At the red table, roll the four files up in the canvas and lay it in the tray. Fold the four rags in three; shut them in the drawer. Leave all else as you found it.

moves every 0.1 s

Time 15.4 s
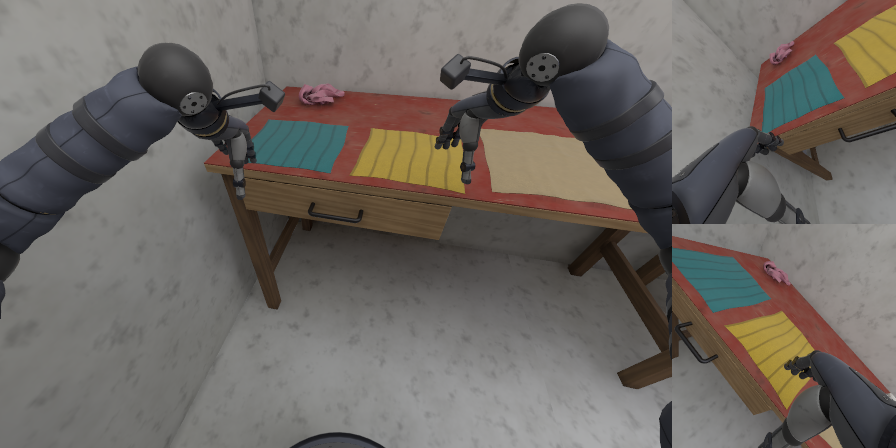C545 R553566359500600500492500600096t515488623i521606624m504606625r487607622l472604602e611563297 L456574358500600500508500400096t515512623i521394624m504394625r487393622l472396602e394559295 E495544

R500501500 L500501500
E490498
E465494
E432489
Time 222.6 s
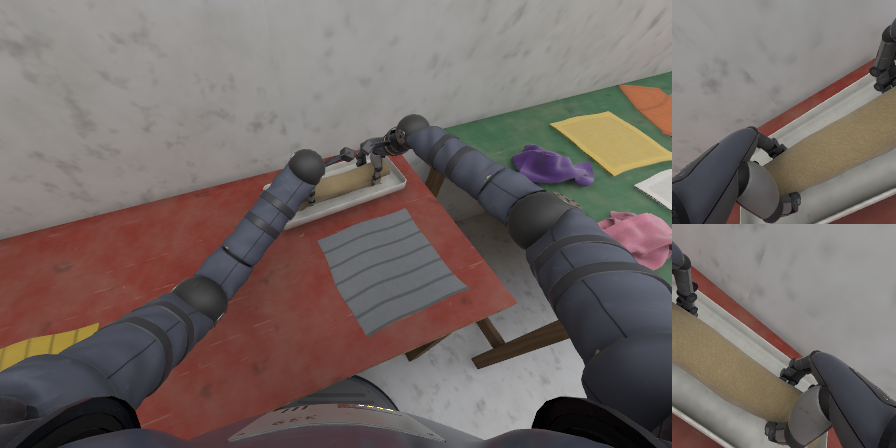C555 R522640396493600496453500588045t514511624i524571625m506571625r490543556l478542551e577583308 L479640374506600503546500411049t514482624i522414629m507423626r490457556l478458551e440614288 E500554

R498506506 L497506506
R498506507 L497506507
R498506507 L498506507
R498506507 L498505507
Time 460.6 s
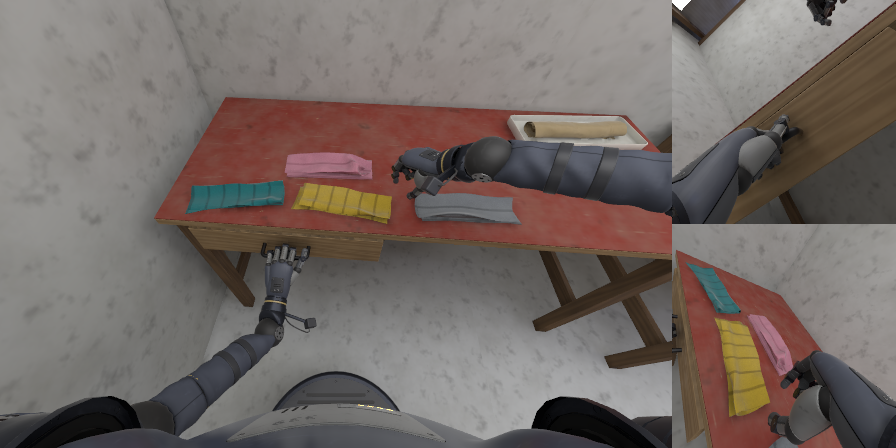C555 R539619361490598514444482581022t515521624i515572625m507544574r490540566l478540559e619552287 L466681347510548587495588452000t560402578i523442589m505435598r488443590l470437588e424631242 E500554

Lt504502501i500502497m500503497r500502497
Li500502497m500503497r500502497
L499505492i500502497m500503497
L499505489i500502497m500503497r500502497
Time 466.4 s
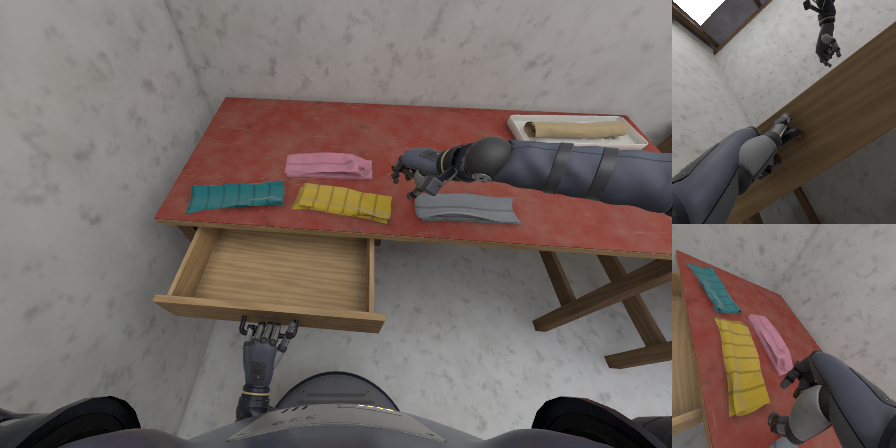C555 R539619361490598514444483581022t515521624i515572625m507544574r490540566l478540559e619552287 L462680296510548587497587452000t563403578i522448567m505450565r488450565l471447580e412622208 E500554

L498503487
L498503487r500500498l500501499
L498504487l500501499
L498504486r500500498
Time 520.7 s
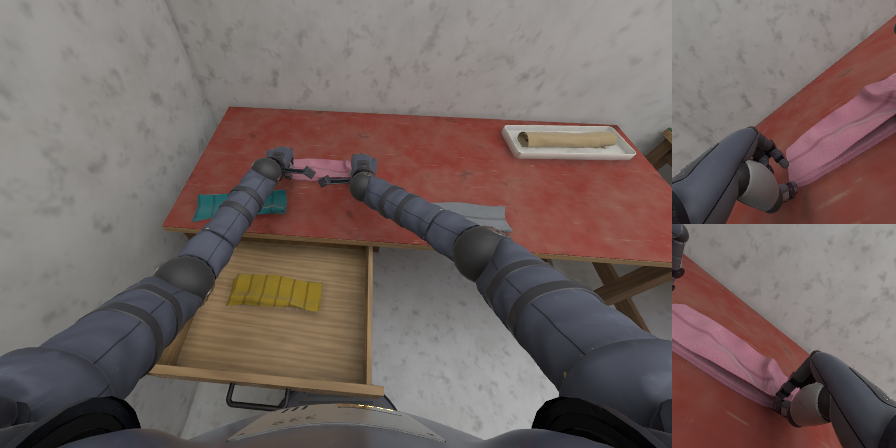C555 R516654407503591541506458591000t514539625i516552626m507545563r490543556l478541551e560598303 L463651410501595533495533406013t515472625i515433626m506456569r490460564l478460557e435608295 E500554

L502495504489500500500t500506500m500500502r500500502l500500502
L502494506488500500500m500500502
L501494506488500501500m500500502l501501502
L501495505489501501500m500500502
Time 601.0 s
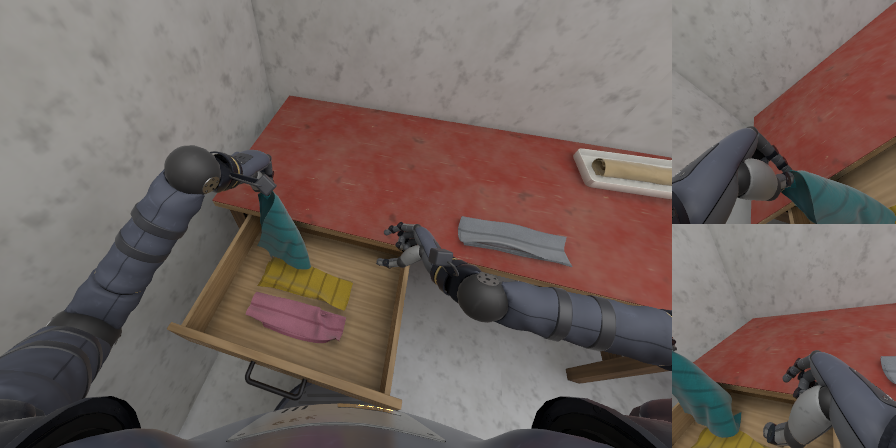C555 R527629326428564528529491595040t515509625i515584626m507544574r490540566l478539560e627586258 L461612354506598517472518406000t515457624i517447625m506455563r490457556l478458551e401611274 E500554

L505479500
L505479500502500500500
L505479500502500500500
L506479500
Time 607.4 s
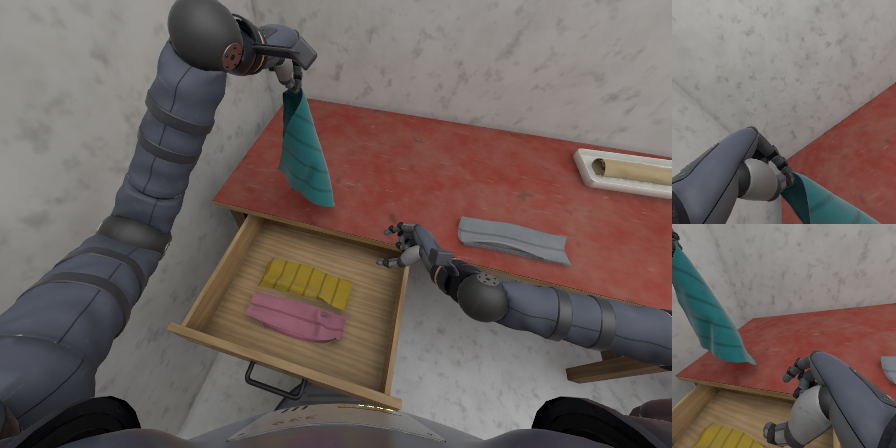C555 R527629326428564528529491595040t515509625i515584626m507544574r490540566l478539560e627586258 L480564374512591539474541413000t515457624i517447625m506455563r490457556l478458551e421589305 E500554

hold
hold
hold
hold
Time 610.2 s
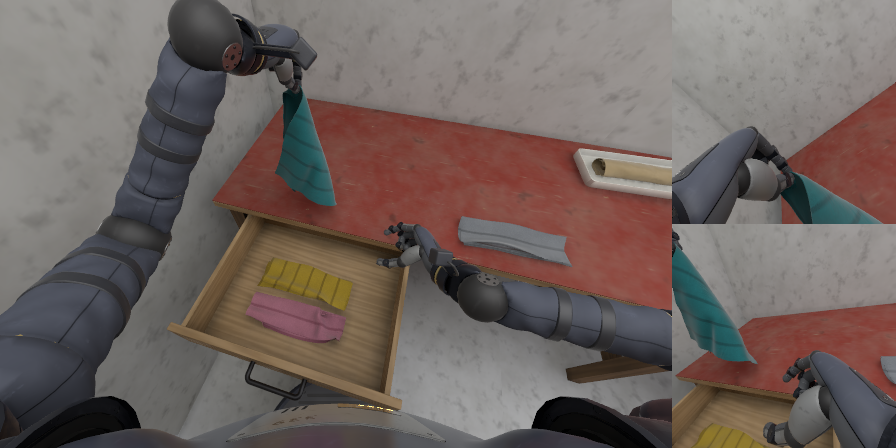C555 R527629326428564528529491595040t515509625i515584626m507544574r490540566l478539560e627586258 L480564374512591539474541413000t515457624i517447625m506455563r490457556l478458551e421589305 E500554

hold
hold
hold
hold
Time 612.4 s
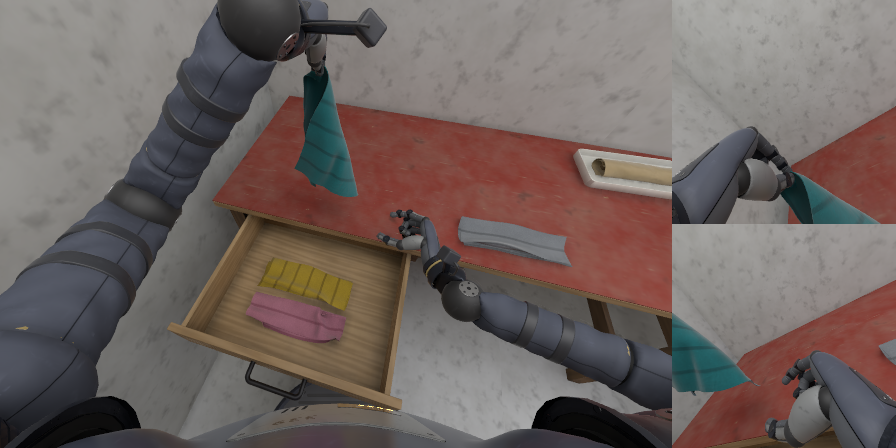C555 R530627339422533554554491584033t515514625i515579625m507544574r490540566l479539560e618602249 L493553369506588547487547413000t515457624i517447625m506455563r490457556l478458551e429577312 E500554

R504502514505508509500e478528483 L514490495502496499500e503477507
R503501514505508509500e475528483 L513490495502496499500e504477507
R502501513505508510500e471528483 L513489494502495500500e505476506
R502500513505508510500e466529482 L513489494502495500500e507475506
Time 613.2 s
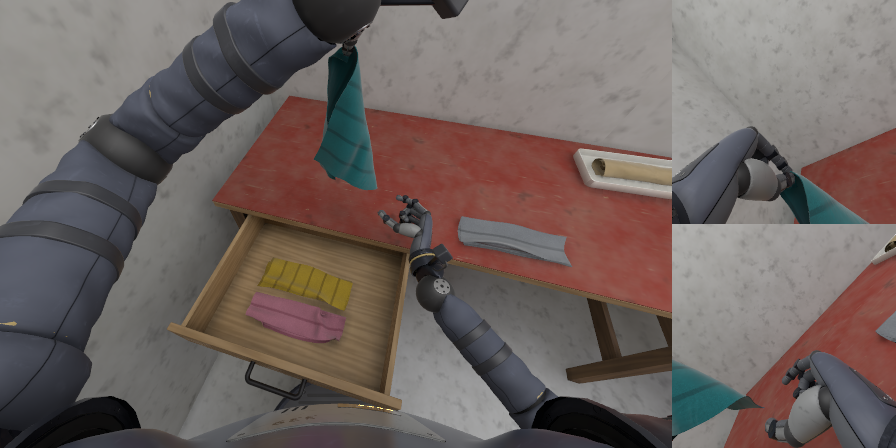C555 R533626352432502573573497568033t515514625i515579625m507544574r490540566l479539560e585628231 L504543364500585553500553415000t516457624i517447625m506455563r490457556l478458551e434557317 E500554

R502502507502505505500e450514486 L506495497501498500500e505486501
R501502505501503504500e463508491 L505497498501499500500e503489501
Re480504496 L503499499
R500501500
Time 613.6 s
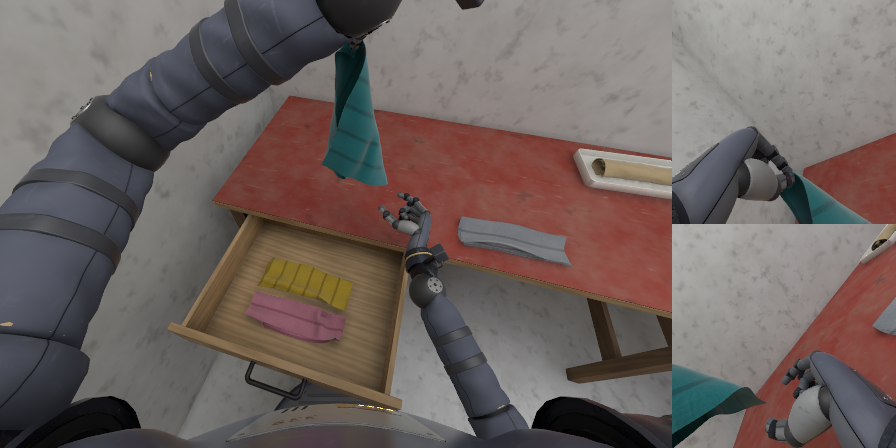C555 R534626355435497576576500565033t515514625i515579625m507544574r490540566l479539560e569632227 L506541363499585553502553415000t516457624i517447625m506455563r490457556l478458551e435552318 E500554

hold
hold
hold
hold
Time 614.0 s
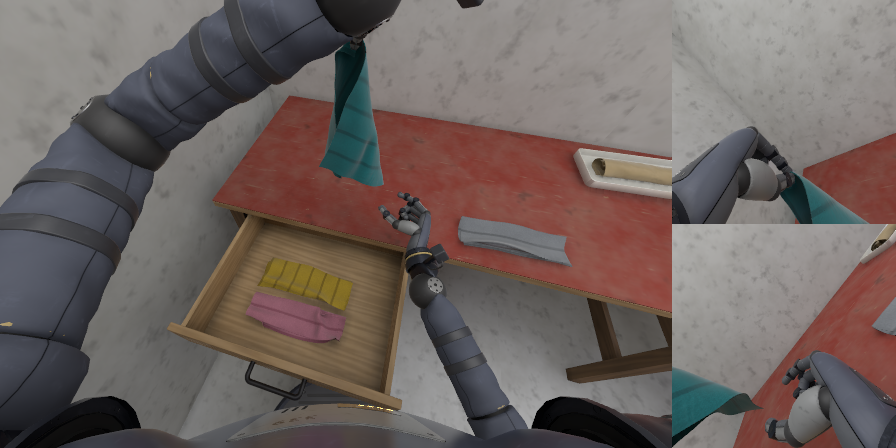C555 R534626355435497576576501565033t515514625i515579625m507544574r490540566l479539560e569632227 L506541363499585553502553415000t516457624i517447625m506455563r490457556l478458551e435552318 E500554

hold
hold
hold
hold
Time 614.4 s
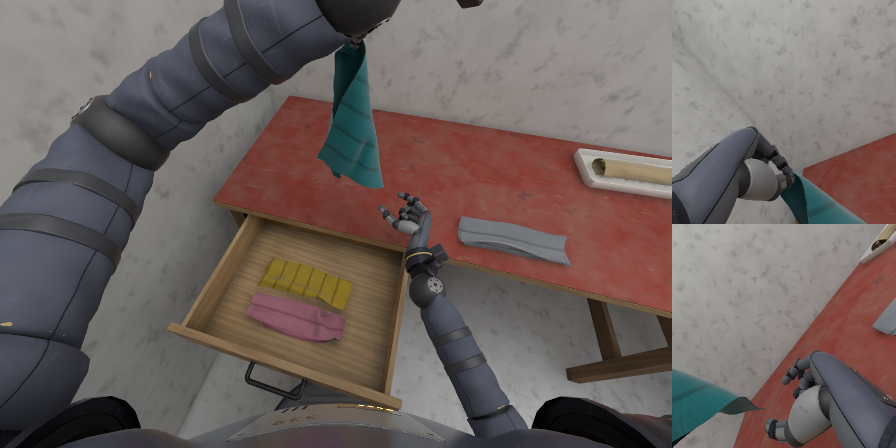C555 R534626355435497576576501565033t515514625i515579625m507544574r490540566l479539560e569632227 L506541363499585553502553415000t516457624i517447625m506455563r490457556l478458551e435552318 E500554

hold
hold
hold
hold
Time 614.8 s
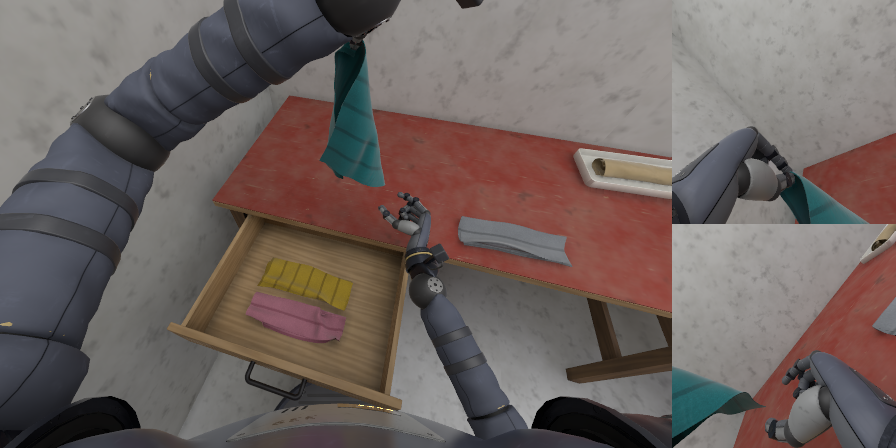C555 R534626355435497576576500565033t515514625i515579625m507544574r490540566l479539560e569632227 L506541363499585553502553415000t516457624i517447625m506455563r490457556l478458551e435552318 E500554

hold
hold
hold
hold
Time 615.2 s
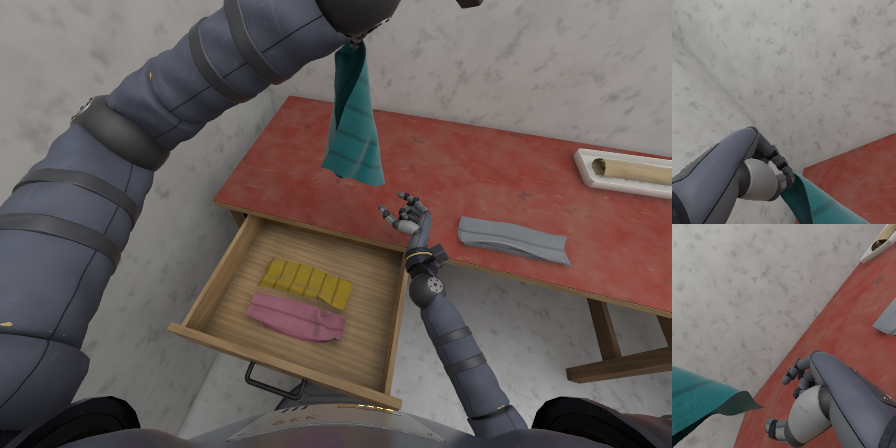C555 R534626355435497576576500565033t515514625i515579625m507544574r490540566l479539560e569632227 L506541363499585553502553415000t516457624i517447625m506455563r490457556l478458551e435552318 E500554

hold
hold
hold
hold
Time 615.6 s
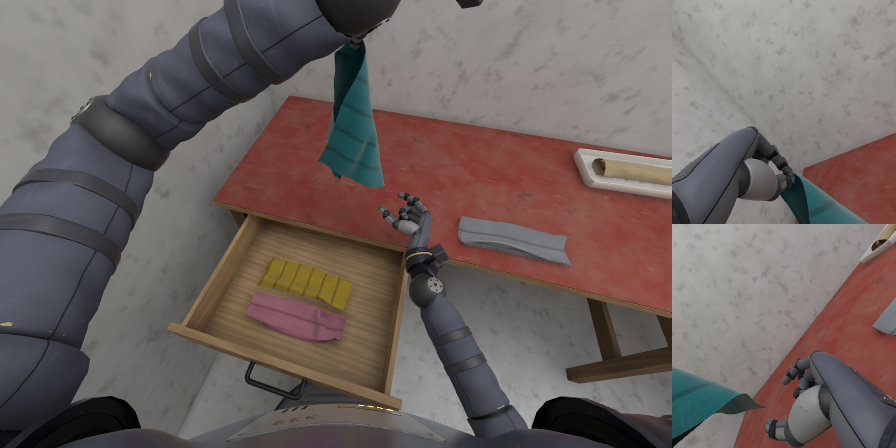C555 R534626355435497576576500565033t515514625i515579625m507544574r490540566l479539560e569632227 L506541363499585553502553415000t516457624i517447625m506455563r490457556l478458551e435552318 E500554

hold
hold
hold
hold
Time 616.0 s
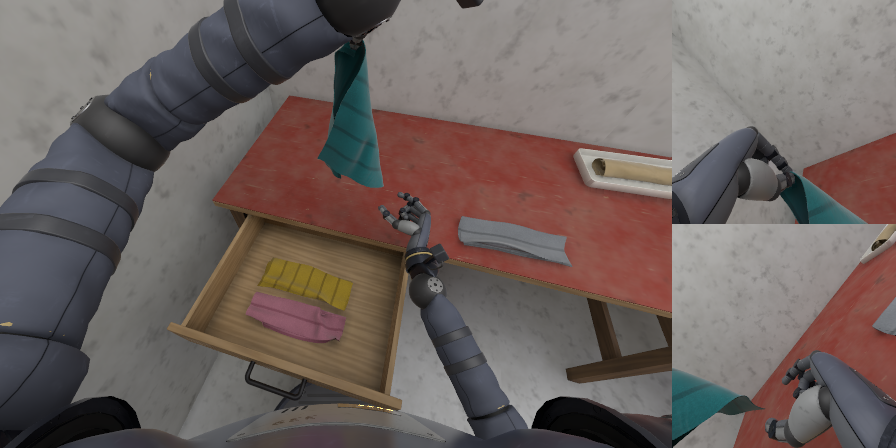C555 R534626355435497576576500565033t515514625i515579625m507544574r490540566l479539560e569632227 L506541363499585553502553415000t516457624i517447625m506455563r490457556l478458551e435552318 E500554

hold
hold
hold
hold
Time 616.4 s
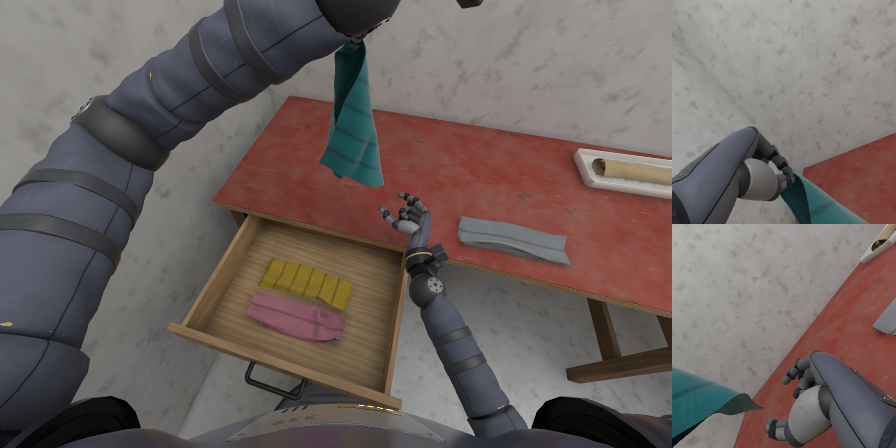C555 R534626355435497576576500565033t515514625i515579625m507544574r490540566l479539560e569632227 L506541363499585553502553415000t516457624i517447625m506455563r490457556l478458551e435552318 E500554

hold
hold
hold
R498501503t500504500i500498500
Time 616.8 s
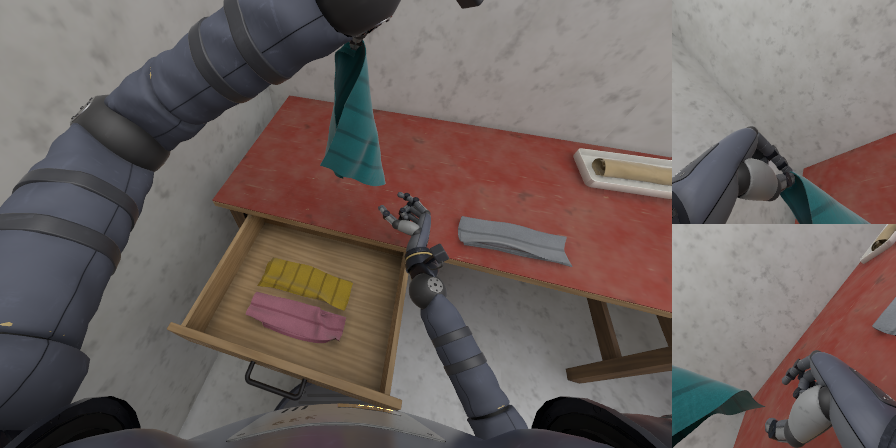C555 R534626355435497576576500565033t515514625i515579625m507544574r490540566l479539560e569632227 L506541363499585553502553415000t516457624i517447625m506455563r490457556l478458551e435552318 E500554

R495500506t500506500i500495500
R492500509t500506500
R490500511t500505500i500495500
R490499512t500503499
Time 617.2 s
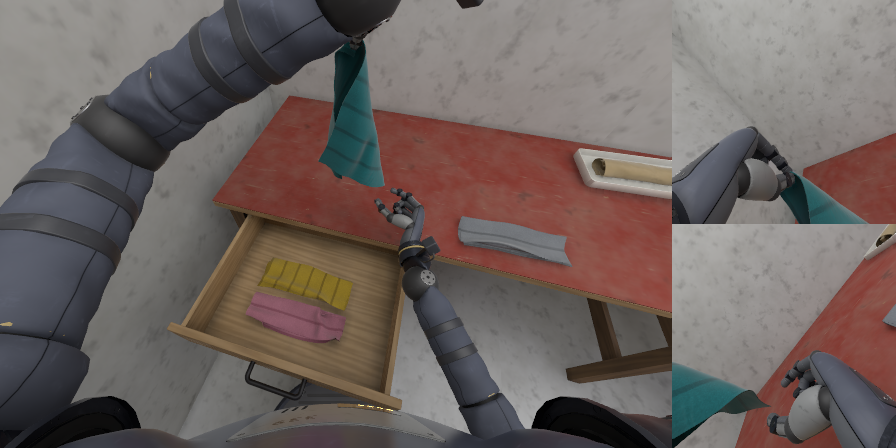C555 R530626359435497576576500565023t515521625i515574626m507544574r490540566l479539560e567633231 L506541363499585553502553415000t516457624i517447625m506455563r490457556l478458551e435552318 E500554

R490500512t501511498i501489498m500500498r500500498l500500498
R490499512t500503499i500496499m500500499r500500499l500500499
R490498512t500508499i500491499m500500498r500500498l500500498e497500514
R490497512t499495501i499505501m500500501r500500501l500500501e498499515
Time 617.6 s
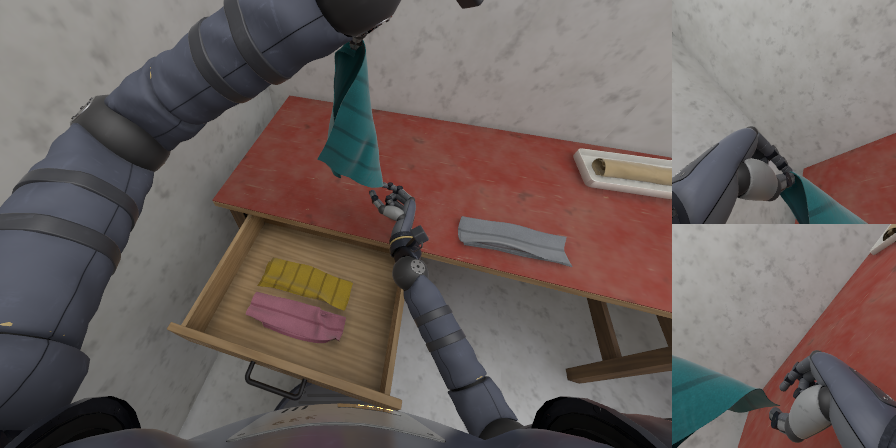C555 R526625364435496576576500565012t515528623i516566624m507544573r490540565l479539558e564633237 L506541363499585553502553415000t516457624i517447625m506455563r490457556l478458551e435552318 E500554

R491496511e497499514
R492496509e497500511
R494497506e499500508
R498499503e500500504
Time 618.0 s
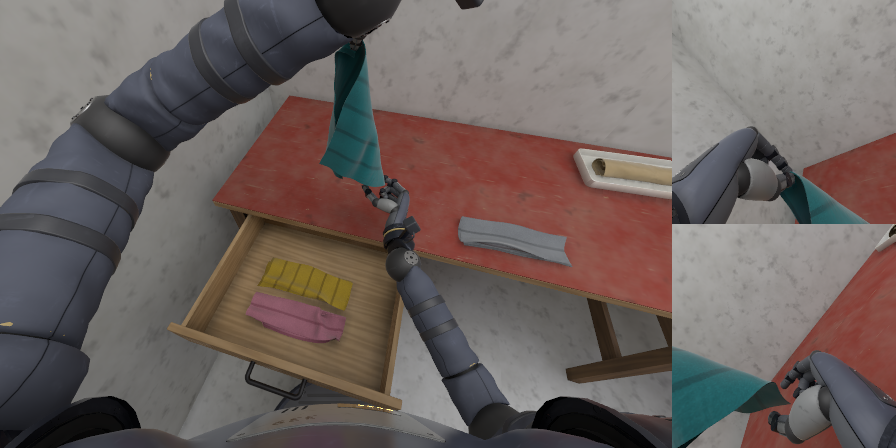C555 R523623368435497576576501565021t515522624i515572625m507544574r490540566l478539560e563633242 L506542363499585553502553415000t516457624i517447625m506455563r490457556l478458551e435552317 E500554

R500500501e500500502 L500500500
hold
hold
hold
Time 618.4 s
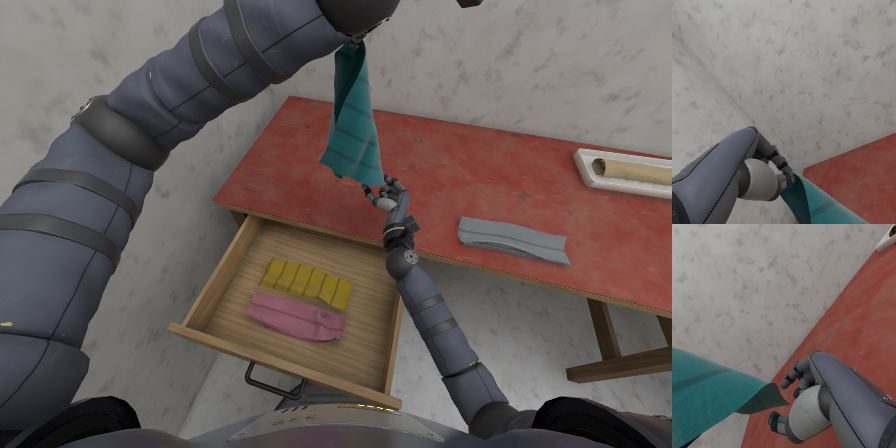C555 R523623368435497576576501565021t515522624i515572625m507544574r490540566l478539560e563633242 L506541364499585553502553415000t516457624i517447625m506455563r490457556l478458551e435552318 E500554

hold
hold
hold
hold
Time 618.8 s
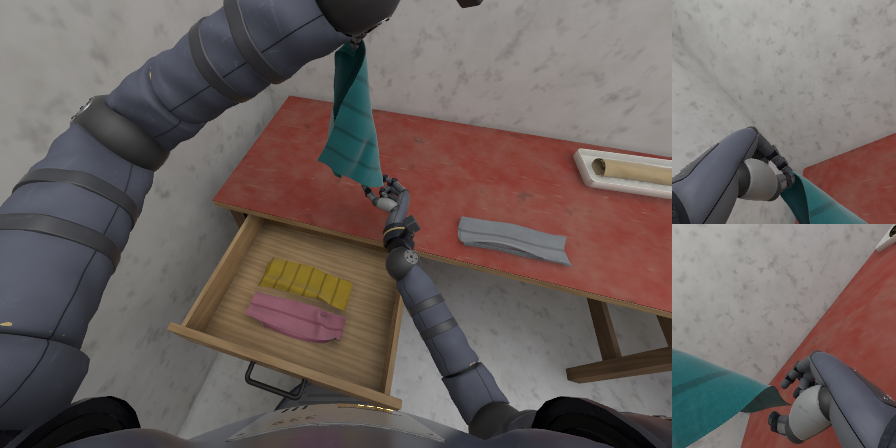C555 R523623368435497576576500565021t515522624i515572625m507544574r490540566l478539560e563633242 L506541364499585553502553415000t516457624i517447625m506455563r490457556l478458551e435552318 E500554

hold
hold
R500500502t500505500i500495500
R500500504
R499500505t500505500i500495500
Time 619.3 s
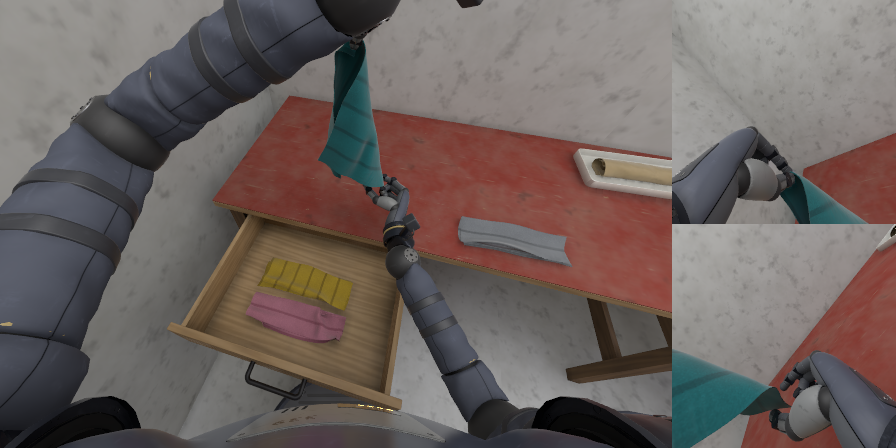C555 R523623369435497576576500565015t515526624i515568625m507544574r490540566l478539560e563633243 L506541363499585553502553415000t516457624i517447625m506455563r490457556l478458551e435552318 E500554

R499500505t500504500i500495500
Rt500504500i500495500
R500500501t500504500i500495500
Rt500504500i500495500
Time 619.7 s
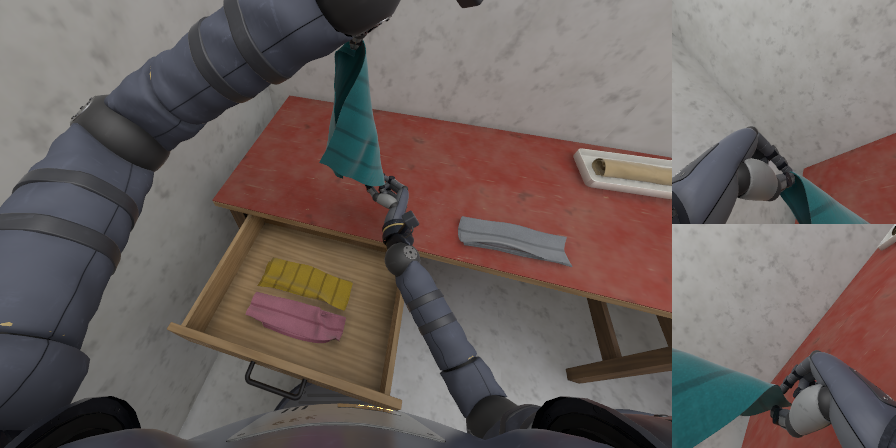C555 R523622370435497576576500565007t515531624i515562625m507544574r490540566l478539560e563633244 L506541364499585553502553415000t516457624i517447625m506455563r490457556l478458551e435552318 E500554

Rt500504500i500495500
Rt500504500i501495500
Rt500504500i501495500
Rt500504500i501495500
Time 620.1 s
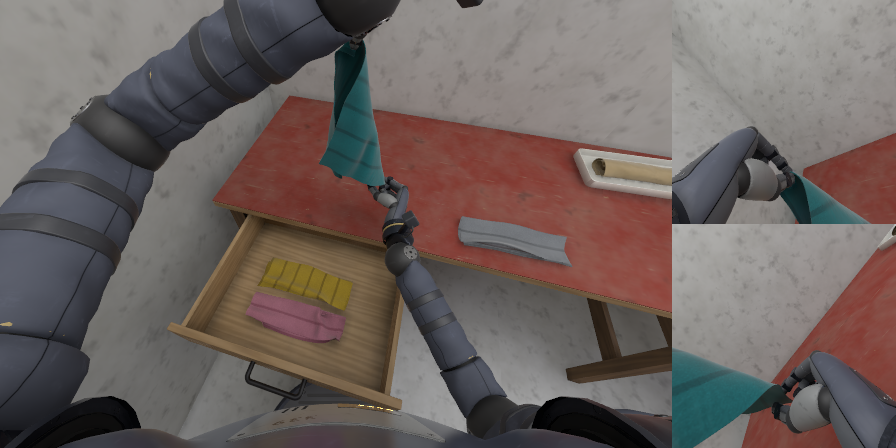C555 R523622370435497576576500565000t515535624i516556626m507544574r490540566l478539560e563633244 L506541364499585553502553415000t516457624i517447625m506455563r490457556l478458551e435552318 E500554

Rt500504500i500495500
Rt500504500i500495500
Rt500505500i501495499
Rt500505500i501493498
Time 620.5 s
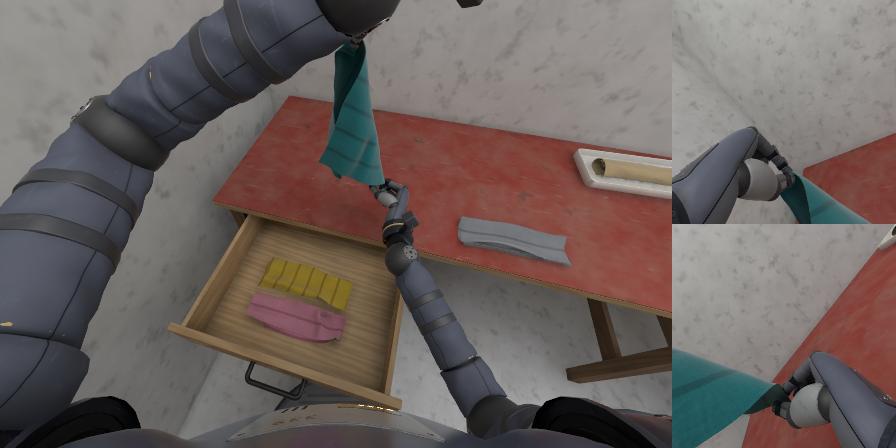C555 R523622370435497576576500565000t515537625i517553626m507544574r490540566l478539560e563633244 L506541364499585553502553415000t516457624i517447625m506455563r490457556l478458551e435552318 E500554

Rt500507499i500497499
Rt501513496i502488496m500500499r500500499l500500499
Rt502522491i504479491m500500497r500500497l501500497
Rt504529487i506471486
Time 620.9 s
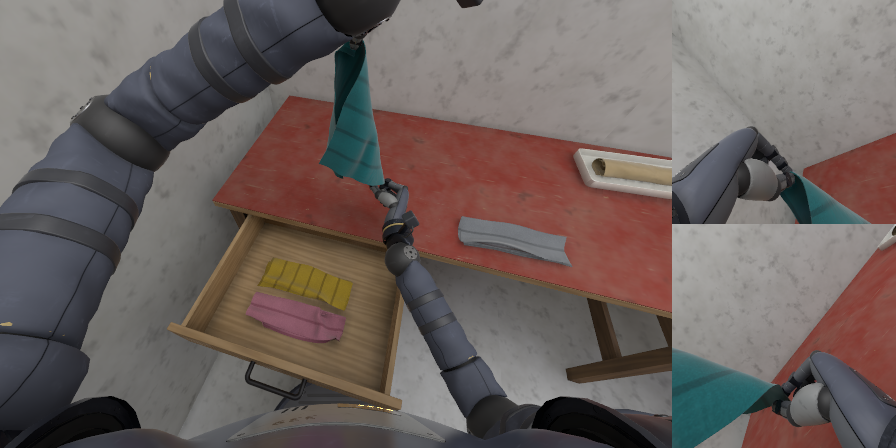C555 R523622370435497576576500565000t515538625i517552626m507544572r490540564l479539558e563633244 L506541364499585553502553415000t516457624i517447625m506455563r490457556l478458551e435552318 E500554

Rm500500497r500500497l501501497
Rm500500497r500500497l501500497
Rt503529487m500500497l500500498
Rm500500497r500500497l500500498
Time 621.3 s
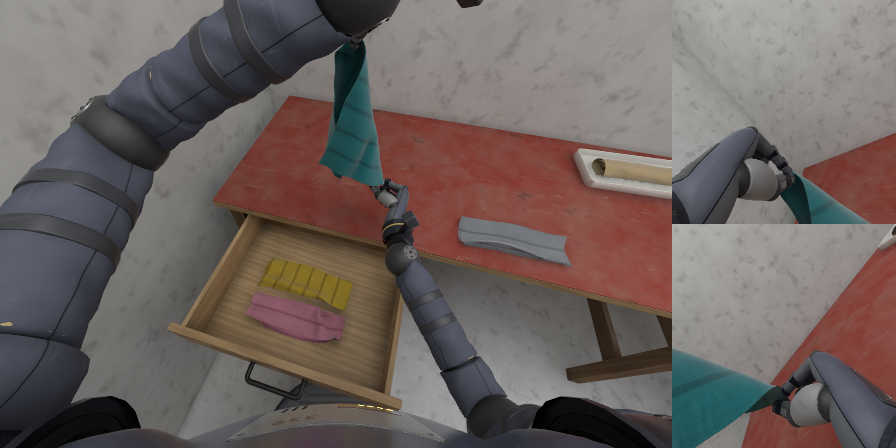C555 R523622370435497576576500565000t515538625i517552626m507544569r490540561l479539555e563633244 L506541364499585553502553415000t516457624i517447625m506455563r490457556l478458551e435552318 E500554

Rm500500497r500500497l500500498
R501499499500500499500m500500497l500501498 L497502501
R501497499500500498500m500500497r500501498l500501498 L493504502500501499500e488499499
R502494499500500496500m500500497 L487507503499503497500e478503497
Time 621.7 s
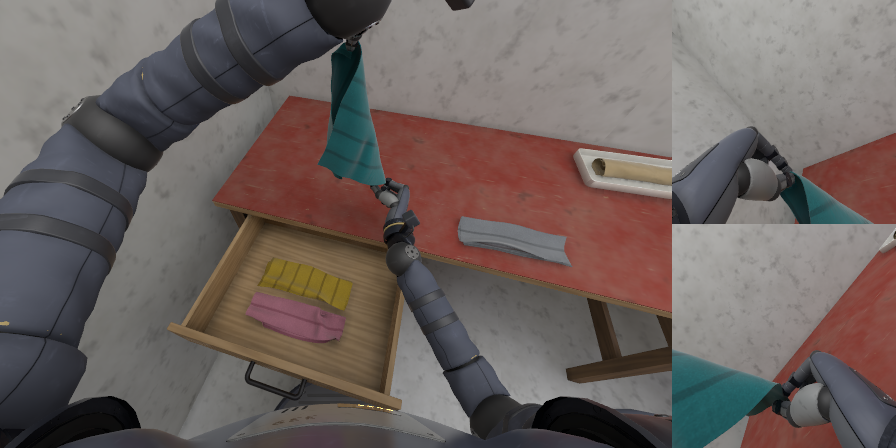C555 R523621370435498576576499565000t515538625i517552626m507544565r490540558l479540552e564633245 L504543364501585553501553415000t516457624i517447625m506455563r490457556l478458551e433552317 E500554

R503492499500499495500m500501498l500501499e520496506 L482508505499504496500
R504490498499499494500m500501498r499501499l500501499 L478510506499505496500
R504490498499499494500 L478510506499506496500
R505489498499498494500r500501499 L478510506499506495500
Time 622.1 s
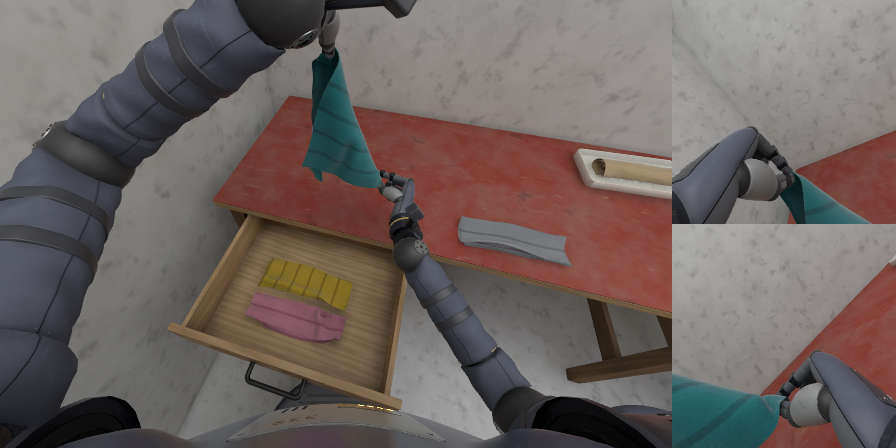C555 R525617369434505575575493566000t515538625i517552626m507545563r490541557l478541551e573631247 L495546367511585551498552414000t515457624i517447625m506455563r490457556l478458551e421558315 E500554

R505490498499498493500r500502499 L477511506499505495500
R504489498500499493500 L477511506499505495500
R504489498500499494500 L477510507498505495500e471513486
R504490498499499494500 L478510507499505496500e471510485
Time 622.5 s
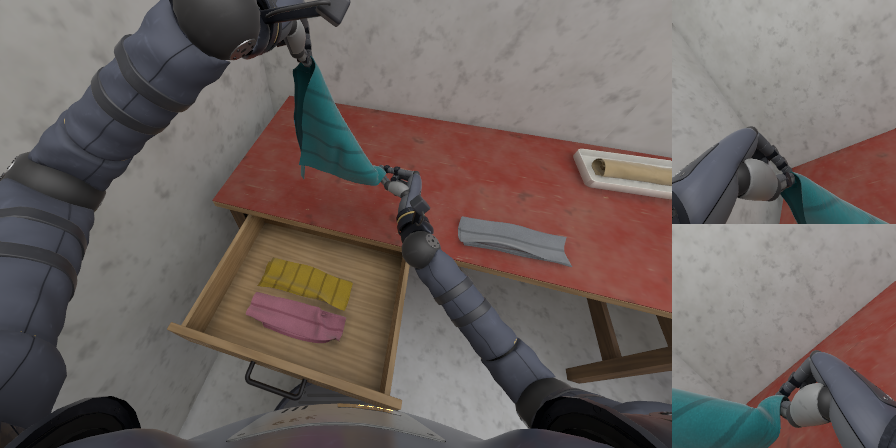C555 R527612368434512574572486568000t515538625i517552626m507545562r490543556l478542551e582627251 L486551370521585548495550414000t515457624i517447625m506455563r490457556l478458551e409565309 E500554

R504488498499499494500 L478511507499505496500
R503488498499498493500 L478512506498506495500
R503487498498498492500 L478513506498506494500
R501486498497499491500 L480515506498505494500
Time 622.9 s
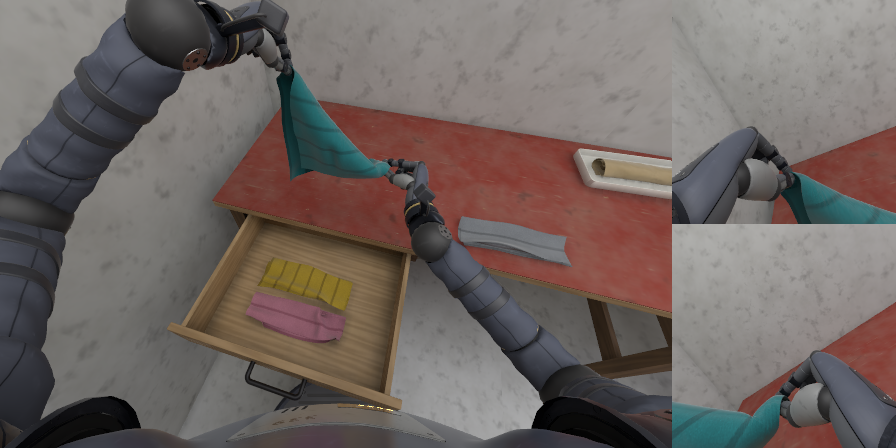C555 R528607367434521572569480569000t515538625i517552626m507545562r490543556l478542551e591623255 L476556372531584544491549413000t515457624i517447625m506455563r490457556l478458551e398570302 E500554

R500485498497499491500 L481517506498505494500
R500485498497498491500e518483518 L482518506498506493500
R500484499496498490500e517482520 L483519505498506493500
R498483499496499489500e513482522 L484520505498505493500
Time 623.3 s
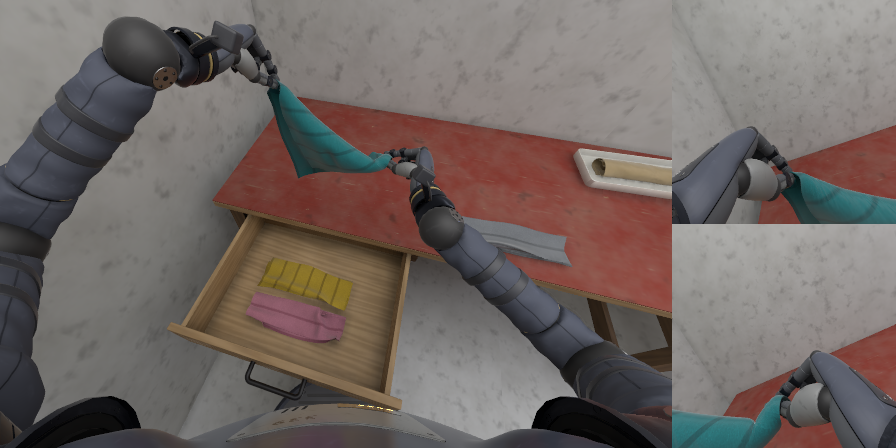C555 R528600367437535569564474572000t515538625i517552626m507545562r490543556l478542551e598616263 L469563374543582538488547412000t515457624i517447625m506455563r490457556l478458551e390575294 E500554

R497482499496499488500 L485521505497505493500
R497482499495499488500 L485521504497506492500
R497482499495499489500 L485521504497506492500
R497482498495499489500 L485521505497505493500
